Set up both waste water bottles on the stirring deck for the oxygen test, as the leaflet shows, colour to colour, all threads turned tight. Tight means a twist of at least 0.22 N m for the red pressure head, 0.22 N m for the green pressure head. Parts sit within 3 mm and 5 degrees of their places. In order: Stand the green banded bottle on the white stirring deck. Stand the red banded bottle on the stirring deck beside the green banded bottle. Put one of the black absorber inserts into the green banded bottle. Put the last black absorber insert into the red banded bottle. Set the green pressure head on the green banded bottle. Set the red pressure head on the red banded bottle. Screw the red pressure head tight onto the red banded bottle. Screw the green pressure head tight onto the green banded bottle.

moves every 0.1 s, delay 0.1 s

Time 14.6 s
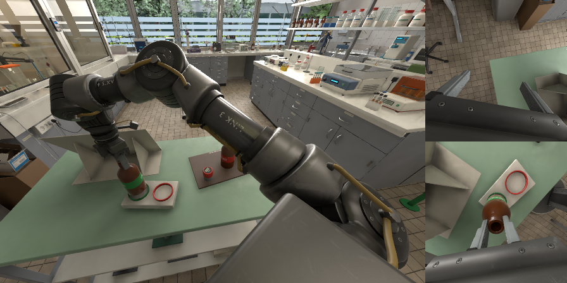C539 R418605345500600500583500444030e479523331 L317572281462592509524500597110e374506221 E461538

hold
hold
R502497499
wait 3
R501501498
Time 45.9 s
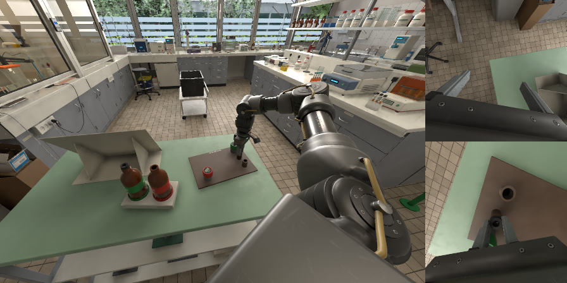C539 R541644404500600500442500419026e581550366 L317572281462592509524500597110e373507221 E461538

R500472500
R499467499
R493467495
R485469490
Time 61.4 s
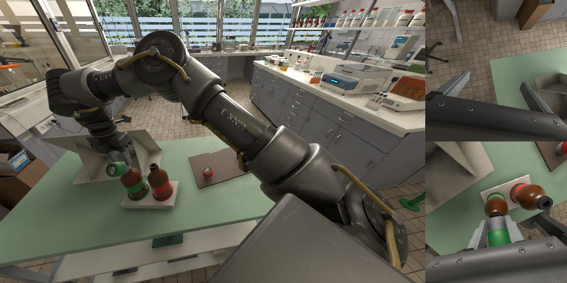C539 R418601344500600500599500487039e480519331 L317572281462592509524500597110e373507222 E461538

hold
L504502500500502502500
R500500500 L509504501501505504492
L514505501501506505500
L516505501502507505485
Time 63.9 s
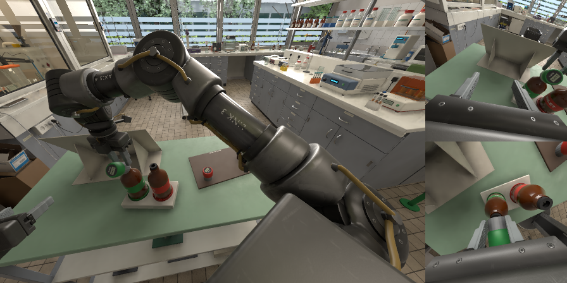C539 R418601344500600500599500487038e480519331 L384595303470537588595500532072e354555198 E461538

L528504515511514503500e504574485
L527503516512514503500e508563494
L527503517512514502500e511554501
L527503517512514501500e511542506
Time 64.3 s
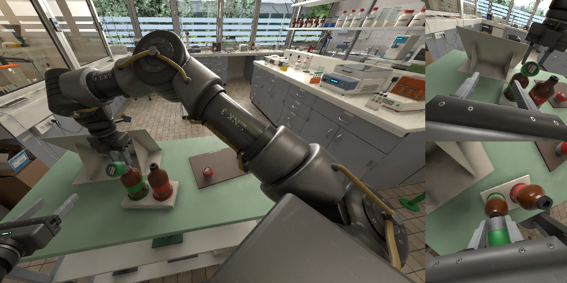C539 R418601344500600500599500487038e480519330 L397597309487523596599500514072e356581196 E461538

L525502516512513501500e509531507
L524501515511513501500
L521501514510512500500
L518501513508510499500
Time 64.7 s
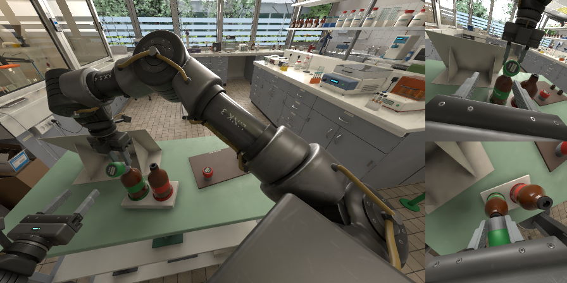C539 R418601344500600500599500487038e480519330 L407598315505507600600500495072e359591199 E461538

L516501512506507499500
L514501511
L511500509501501500500
L508500508
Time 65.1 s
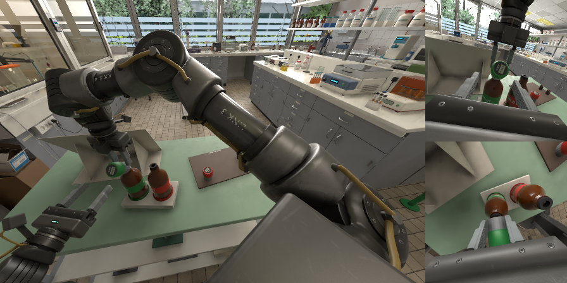C539 R418601344500600500599500487038e480519330 L413599320513500599599500487072e361594203 E461538

L506500506
L503500503
hold
hold
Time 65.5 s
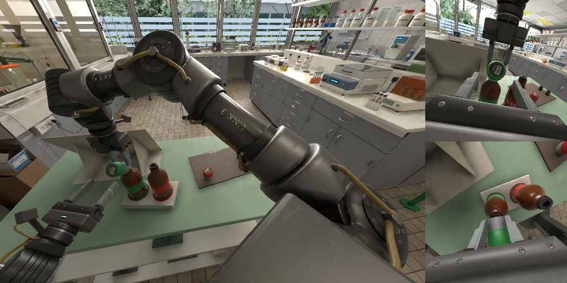C539 R418601344500600500599500487038e480519330 L415599322513500599599500487072e362596207 E461538

L502500509
L503501519
L504501526e504498525
L504500528
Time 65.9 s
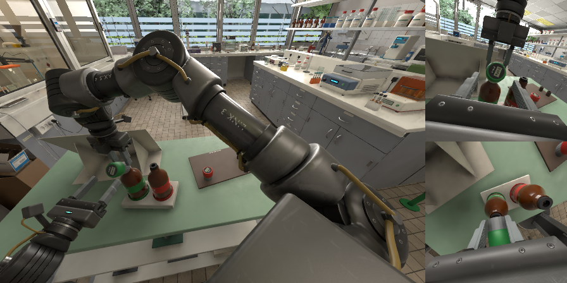C538 R418601344500600500599500487038e480519331 L416599326514500599599500486072e363596211 E461538

L504499526
L504500522500500500492
L502500515
R500500500500500500497 L501500509
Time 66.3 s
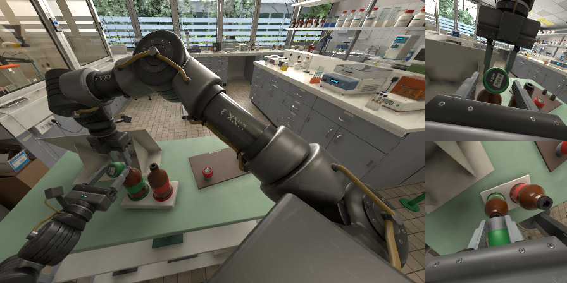C539 R418601344500600500599500487038e480519330 L418599338514500599599500486072e365596222 E461538

R500500500500500500509
hold
R500500500500500500490
R500501500 L500500500500500500474
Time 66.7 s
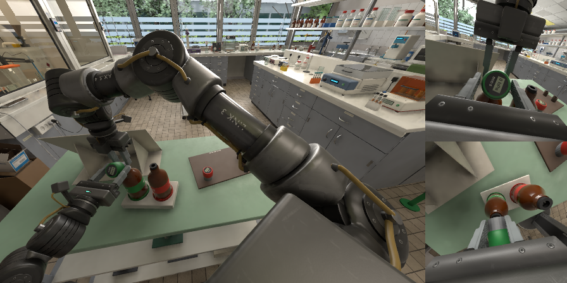C539 R418601344500600500599500487038e480519330 L418599339514500599599500486064e365596223 E461538

hold
hold
hold
hold
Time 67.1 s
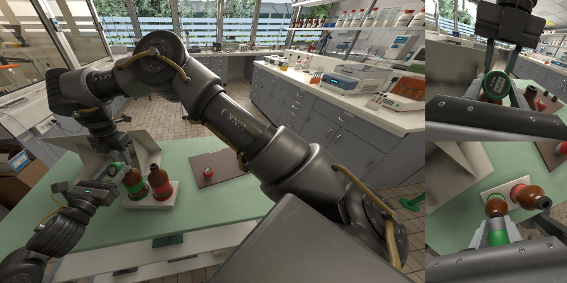C539 R418601345500600500599500487035e480519330 L418599339513500599599500487050e365596223 E461538

R500501499500500501503
hold
hold
hold
hold
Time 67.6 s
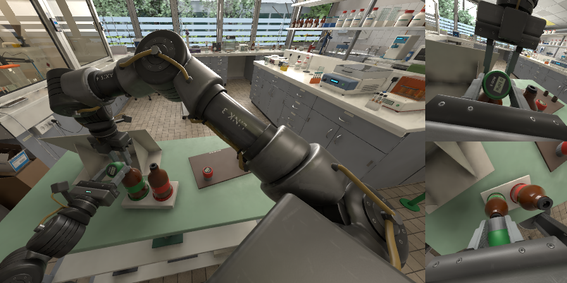C539 R418601345500600500599501487038e481519331 L418599339514500599599500486050e366596223 E461538

hold
R500493500500500500522
R500484500
R500474500
R502470500500501500512
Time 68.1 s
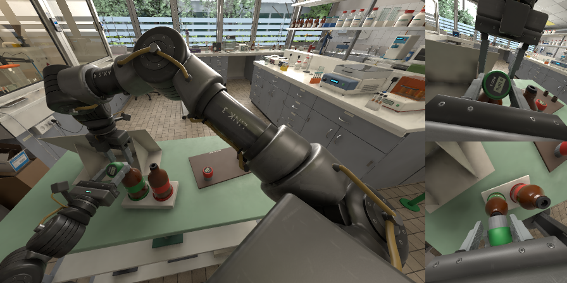C539 R418597344500600500599500487060e481516329 L418599339514500599599500486050e366596223 E461538

R507471502500507500500
R515477504499514500500
R529487510499523500500e528484519
R542497514500530500500 L501500500499501500500
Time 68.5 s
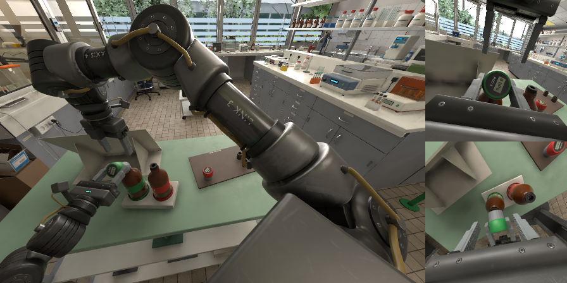C538 R421587345499600500597501477072e484511328 L418599340514500599599500486050e366596223 E461538

R550506516500533500500 L501498501497501500500
R552511517500533500500e549497537 L501497502494502501500
R551516516499533500500e548501533 L501496502491503502500
R550519514499533500500 L500494502490505502500
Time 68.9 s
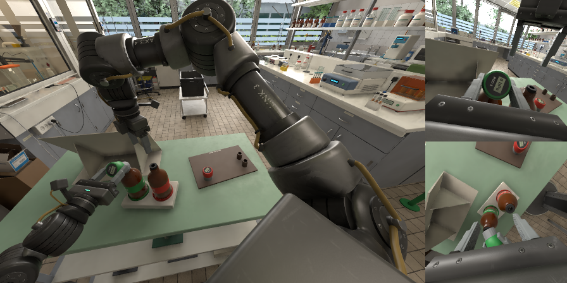C539 R443589352499600500573501432072e508508347 L418598340516506599599500484050e363589223 E461538

R549522514499533500500 L500494503488507503500
R548525516500533499500 L500494504486509504500
R547527515500533499500 L500495505484511504500
R546529514500533500500 L500495505483514505500
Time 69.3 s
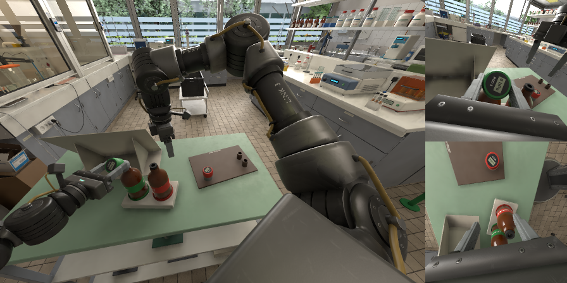C539 R461597358499600500538500408072e522513356 L418596341524521595597501475050e360576226 E461538

R544531514499533500500 L501496504483516507500
R544533514499534500500e538523516 L501496504483517508500
R541536513500533500500e534523513 L502497505484518509500
R537539511500533500500 L503497505485519509500
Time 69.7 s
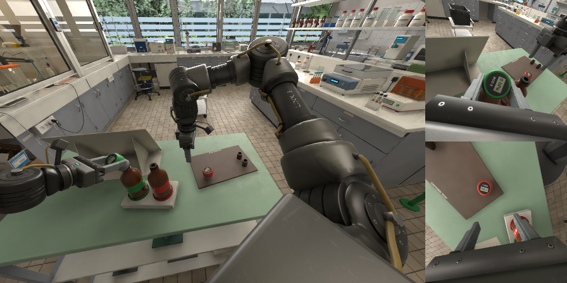C539 R483612365499600500484500401072e543525366 L418594343543549576587500451050e363553235 E461539

R529540509500533500500 L503499504487519510500
R522539507500532500500 L503499503488519510500
R513531504500526500500 L504499503490517510500
R506523502500519500500 L504499502491516509500
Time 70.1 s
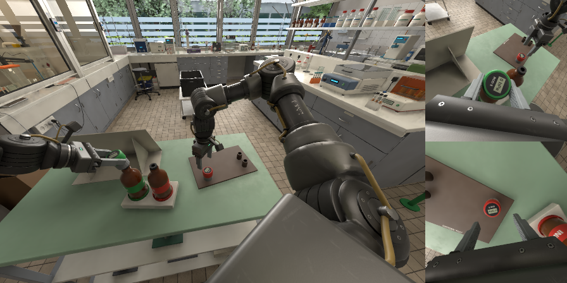C539 R493627368499600500445500416072e550535369 L419594345551566555573500431050e369543245 E461538

R502512500500510500500 L503499501494513507500
R500504499 L502500500496510506500
R499500499 L501500500
L500499500499502501500
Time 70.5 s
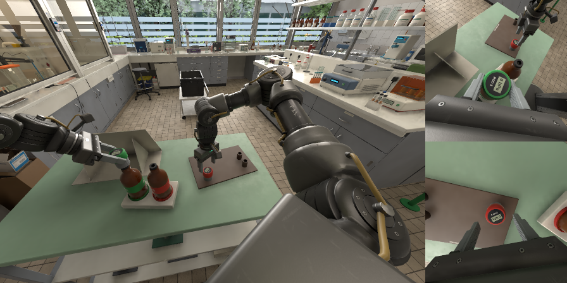C539 R495634369499600500431499428072e551539370 L421594346553576537558500418050e378535254 E461538

R500500500
hold
L501501499
L501503499
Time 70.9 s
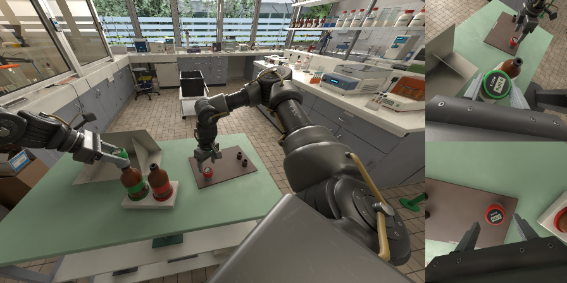C539 R495634369499600500431499428072e551540371 L421594346552577536556500417050e380534256 E461538

L500504499
L499506500
L499508500
L500509500
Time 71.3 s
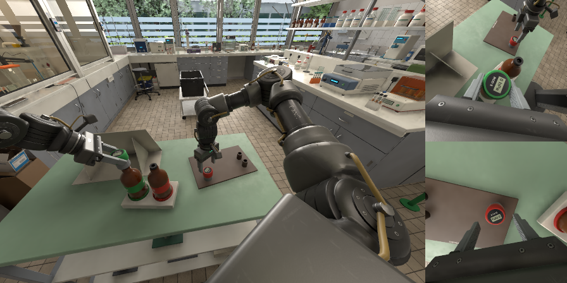C539 R495634369499600500431499428072e551540371 L421596346553577536556500417050e379535256 E461538

L500508499
L500507499
L500507500
L500506500
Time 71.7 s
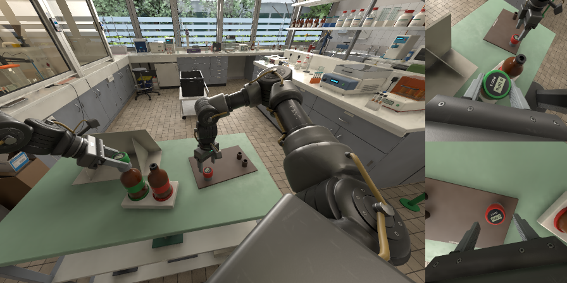C539 R495634369499600500431499428072e551540371 L421599346552577536556500417050e379537256 E461538

L500503500
L500503500
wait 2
L500503500500500500523
L500502500
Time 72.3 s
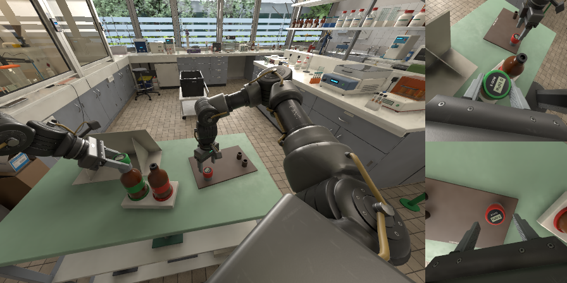C539 R495634369499600500431499428072e551540371 L420600346552577536556500417050e379538256 E461538

hold
L501500500
hold
hold
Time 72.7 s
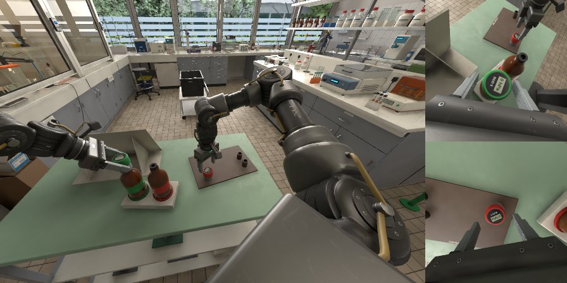C539 R495634369499600500431499428072e551540371 L421601346553577536556500417073e379538256 E461538

hold
hold
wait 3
L492490494
L483479488
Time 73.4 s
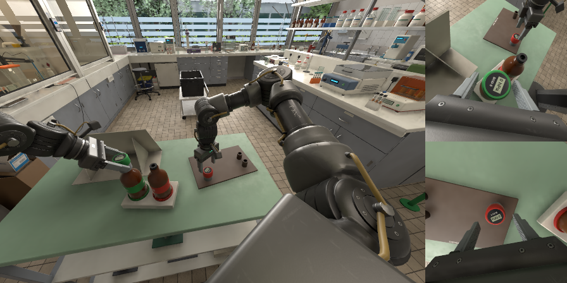C539 R495634369499600500431499428072e551540371 L421601346552577536556500417073e379538256 E461538

L473472482
L467471477
L463472474
L462474473
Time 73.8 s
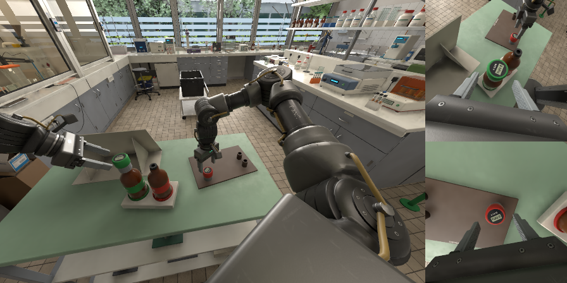C539 R495634369499600500431499428072e551540371 L410590339552577536556500417073e374531248 E461538

L461478472
R500501500 L459480471
R500509500 L458483470
R500519501 L458486471
